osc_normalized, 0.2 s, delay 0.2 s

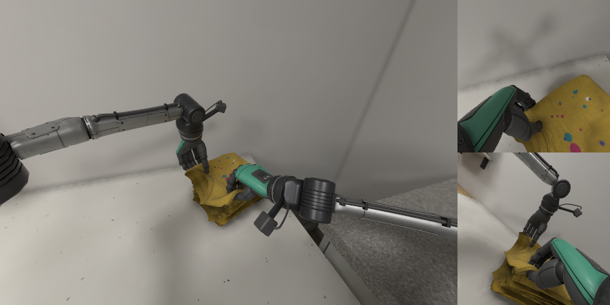R 510 -29 931, 36 35 -86, 70 51 50, 2, tips 15 37 124, 21 55 126, 4 53 126, -13 48 122, -28 50 109. L 628 62 924, -19 -31 -93, -75 -56 34, 19, tips 15 -29 125, 21 -63 125, 4 -64 125, -12 -64 122, -28 -66 109. Base. Head -2 22. Camera 172 -3 1271, 85 -3 -53, -3 -100 1

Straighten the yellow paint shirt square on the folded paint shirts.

[0.000, 0.000, 0.000, 0.000, 0.000, 0.000, 1.00, 0.000, 0.000, 0.000, 0.000, 0.000, 0.000, 0.000, 0.000, 0.000, 0.000, 0.000, 0.000, 0.000, 0.000, 0.000, 0.010, 0.008, -0.004, 0.045, -0.056, 0.001, 0.32, 0.000, 0.019, 0.002, 0.000, -0.017, 0.000, 0.000, -0.017, 0.000, 0.000, -0.017, 0.000, 0.000, -0.017, 0.000, 0.000, 0.000, 0.000, 0.000, 0.000]
